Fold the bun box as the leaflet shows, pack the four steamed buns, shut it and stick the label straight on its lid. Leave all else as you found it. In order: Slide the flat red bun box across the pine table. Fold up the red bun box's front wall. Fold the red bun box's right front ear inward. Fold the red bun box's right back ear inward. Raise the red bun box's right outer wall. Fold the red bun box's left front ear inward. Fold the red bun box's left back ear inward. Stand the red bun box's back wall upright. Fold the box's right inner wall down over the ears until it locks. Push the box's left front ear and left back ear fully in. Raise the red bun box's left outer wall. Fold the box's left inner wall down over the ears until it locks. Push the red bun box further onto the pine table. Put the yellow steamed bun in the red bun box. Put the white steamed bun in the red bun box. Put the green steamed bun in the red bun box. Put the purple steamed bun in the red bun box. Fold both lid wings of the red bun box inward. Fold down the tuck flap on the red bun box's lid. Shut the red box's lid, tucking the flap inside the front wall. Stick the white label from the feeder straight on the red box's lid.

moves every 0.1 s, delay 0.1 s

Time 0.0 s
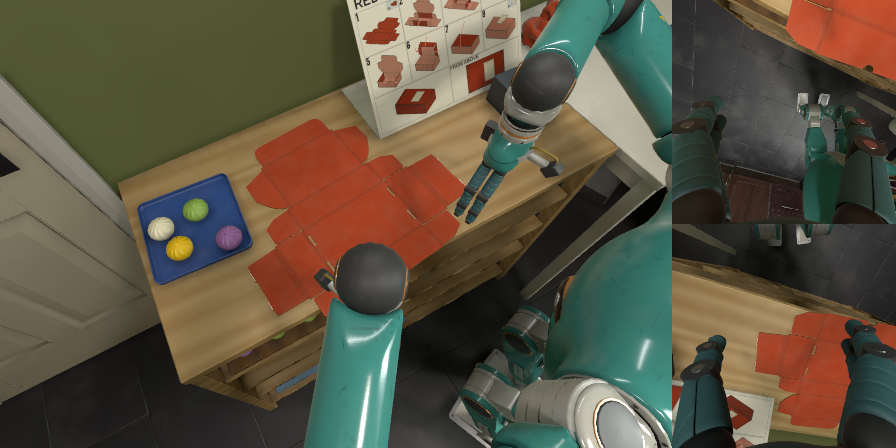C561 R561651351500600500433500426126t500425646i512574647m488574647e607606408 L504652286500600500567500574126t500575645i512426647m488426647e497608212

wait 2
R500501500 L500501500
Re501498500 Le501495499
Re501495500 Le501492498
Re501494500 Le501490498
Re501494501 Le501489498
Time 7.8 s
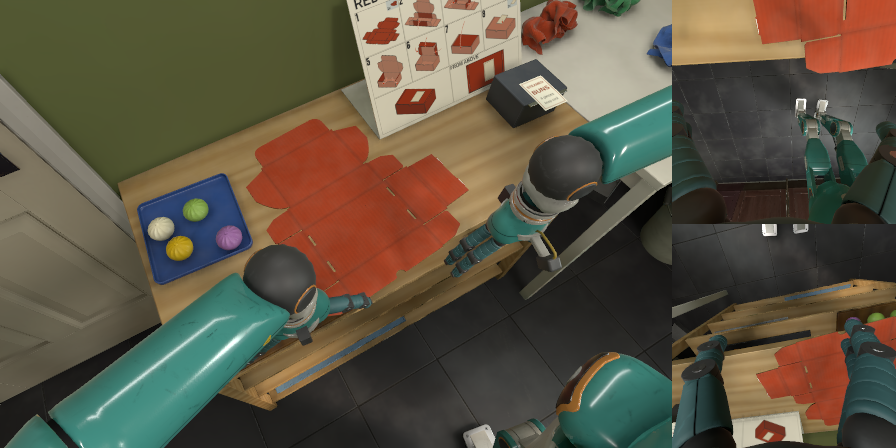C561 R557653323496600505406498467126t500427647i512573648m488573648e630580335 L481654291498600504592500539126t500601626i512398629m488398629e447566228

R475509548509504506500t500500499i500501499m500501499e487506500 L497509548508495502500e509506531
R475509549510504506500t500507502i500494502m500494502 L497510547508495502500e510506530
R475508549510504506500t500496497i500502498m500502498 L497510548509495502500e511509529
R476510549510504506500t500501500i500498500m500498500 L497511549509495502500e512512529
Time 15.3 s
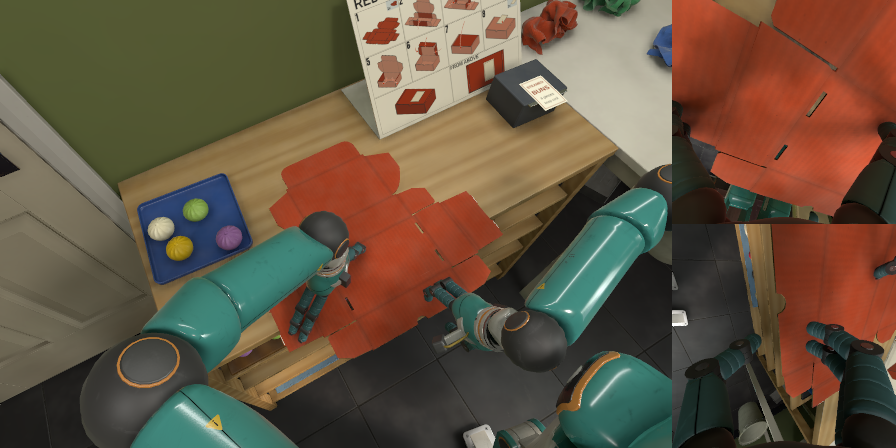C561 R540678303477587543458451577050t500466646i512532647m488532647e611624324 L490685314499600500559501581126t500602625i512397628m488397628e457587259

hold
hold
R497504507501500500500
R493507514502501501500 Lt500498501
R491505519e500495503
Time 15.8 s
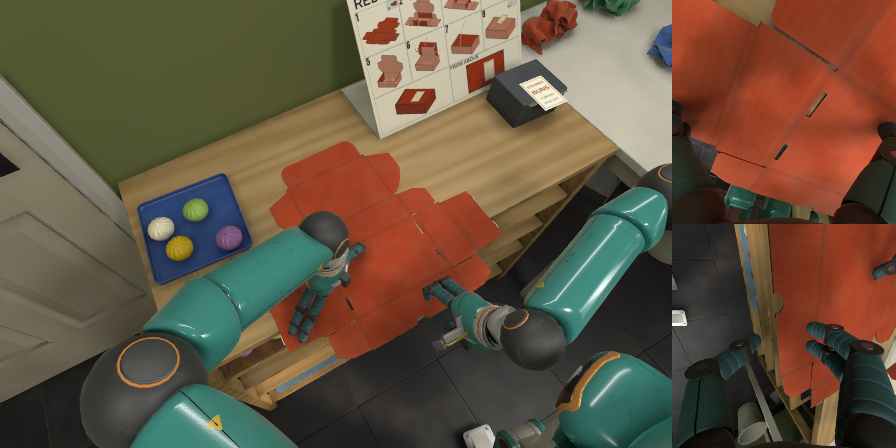C561 R540678304477587543458451576050t500466646i512532647m488532647e612623325 L490685314499600500559501581126t500602625i512397628m488397628e457587259

R490499519t500504500i500497500m500497500
R493491513t500507499i500495499m500495499
R497484506t500516496i500488497m500488497
R498476504t500525493i500483496m500483496 Lm500503503
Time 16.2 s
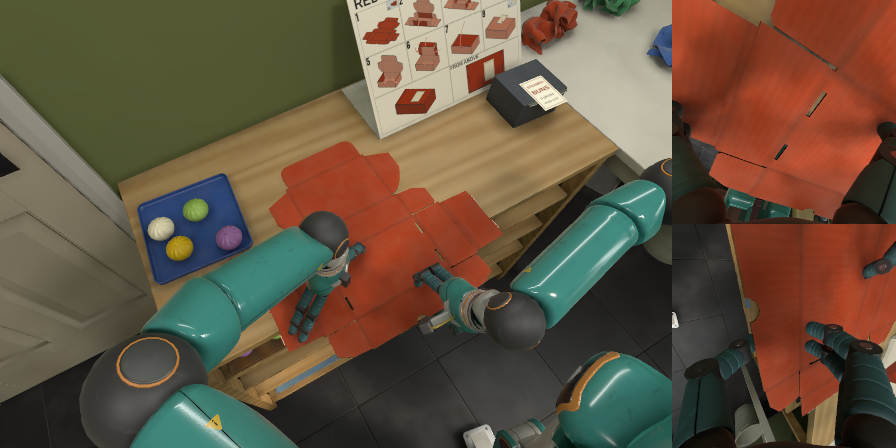C561 R536678311477587544459450577048t500465646i512530647m488530647e611621326 L490685314499600500559501581126t500602625i512397628m488397628e457587259

R497472506t500529490i500482495m500482495 Lt500499501
R494474512499500501500t500497501i500506502m500506502 Lm500504503
R492479518497500502500t500488504
R492485521492500506500t500485505e517490507
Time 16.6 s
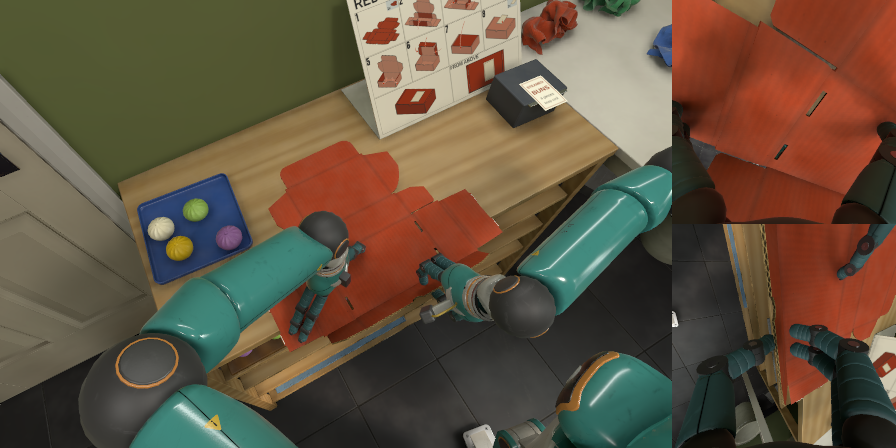C561 R535667314476587543460450577026t500476644i512519644m488519644e612615328 L490685314499600500558501581126t500602625i512397628m488397628e457587259

R492491522488499510500t500494501e527496507 Lm500504503
R491497525487499511500t500501500e530502505
R491502526486499511500t500505499
R491505525487499511500t500507499
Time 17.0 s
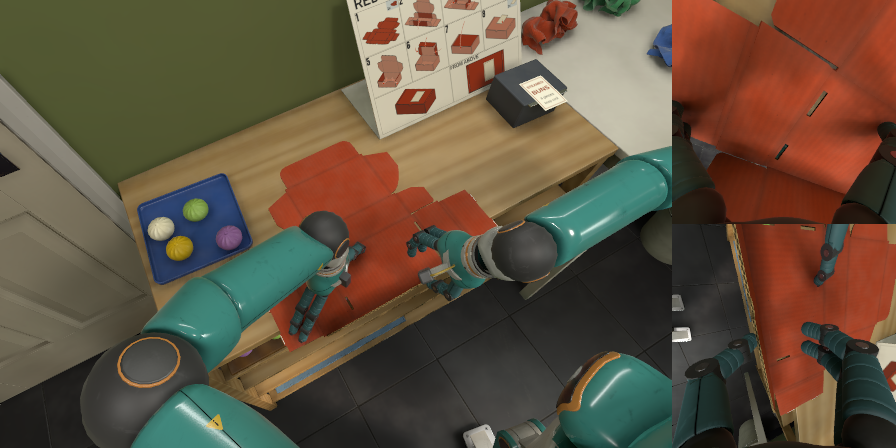C561 R532664321466589530464458583048t500462647i512527646m488527646e620614331 L490685314499600500558501581126t500602625i512398629m488398628e457587259

R492508523488498511500t500508499
R493510519490498510500t500509499
R495511515492499508500t500509499
R497508510495499505500t500508499
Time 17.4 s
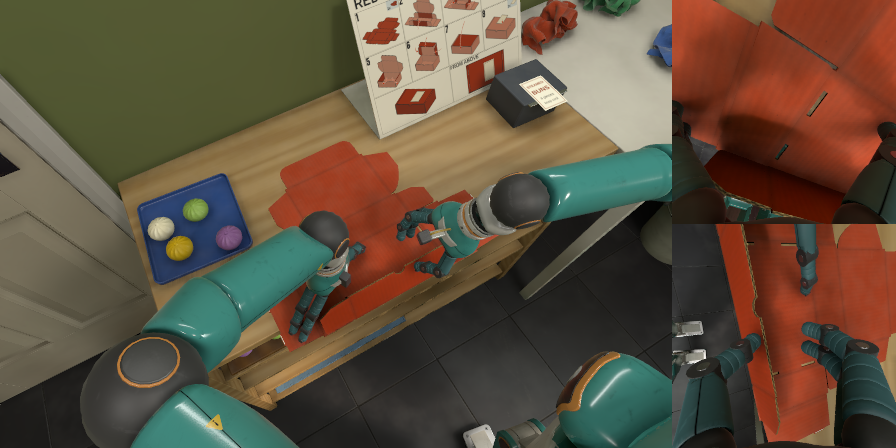C561 R528667329452587512467469589043t500467646i512527646m488527646e629618330 L490685314499600500558501581126t500602625i512398629m488398628e457587259

R500503503t500507499
R509494492501501501500t500507499
R519489482503502501500t500504499i500503501m500503501 Lt500498502
R529493481i500503500m500503500
